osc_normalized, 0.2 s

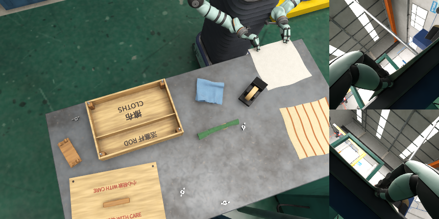R 375 -102 857, 87 21 -45, 44 11 89, 0, tips 13 33 105, 20 41 105, 5 44 107. L 375 68 857, 87 -22 -45, -43 11 -90, 0, tips 12 -34 105, 17 -44 106, 3 -42 107. Base. Camera 935 -856 2091, -29 11 -95, 31 95 1

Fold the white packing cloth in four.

[0.000, 0.000, 0.000, 0.000, 0.000, 0.000, 1.00, 0.000, 0.000, 0.000, 0.000, 0.000, 0.000, -0.004, -0.007, 0.000, 0.000, 0.000, 0.000, 0.000, 0.000, 0.000, 1.00, 0.000, 0.000, 0.000, 0.000, 0.000, 0.000, 0.000, 0.000, 0.000, 0.000, 0.000, 0.000]
